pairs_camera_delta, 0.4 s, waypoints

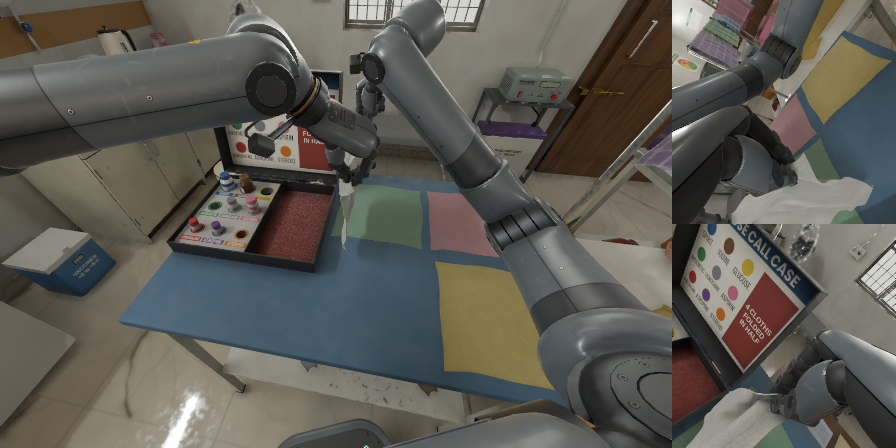R 66 -228 581, -6 68 73, -23 -72 66, 0, tips 16 37 124, 24 48 124, 6 47 125, -14 43 56. L 27 -84 438, 4 41 91, -100 -5 6, 0, tips 17 -40 124, 24 -53 125, 6 -50 126, -14 -43 56. Base. Head -11 46. Camera 521, 0 -70 -72

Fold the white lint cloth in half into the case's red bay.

R: position x=+2 y=+3 z=+17 rotation rx=-0.6 ry=+3.5 rz=+9.3 thumb thumb_x=+3 thumb_y=+20 thumb_z=-7 index index_x=-1 index_y=-7 index_z=-3 middle middle_x=+0 middle_y=-8 middle_z=-5 ring ring_x=+0 ring_y=+0 ring_z=+0 | L: position x=+0 y=+3 z=+9 thumb thumb_x=+2 thumb_y=-19 thumb_z=-8 index index_x=-1 index_y=+9 index_z=-3 middle middle_x=+0 middle_y=+10 middle_z=-5 ring ring_x=+0 ring_y=+1 ring_z=+1 | base forward=+0 left=+0 turn_left=+0.0 | head pan=+0.3 tilt=+0.1
